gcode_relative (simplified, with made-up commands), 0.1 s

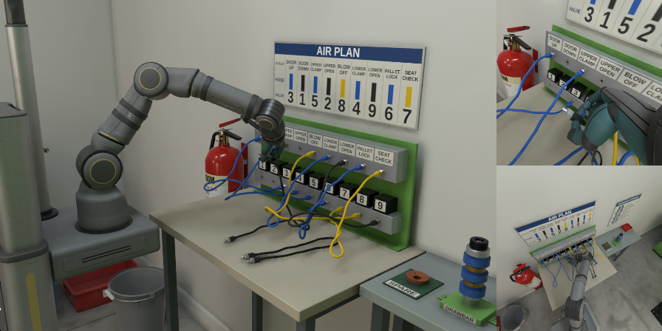R 510 -142 1043, -10 44 -89, 98 17 -3, 2, tips 14 27 91, 16 46 92, 5 38 53. Base. Camera -356 -1190 1426, 58 77 -28, 80 -60 0

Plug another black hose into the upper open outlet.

G91 G1 X7.6 Y1.5 Z3.5 A0.1 B0.0 C-7.0 S0.0
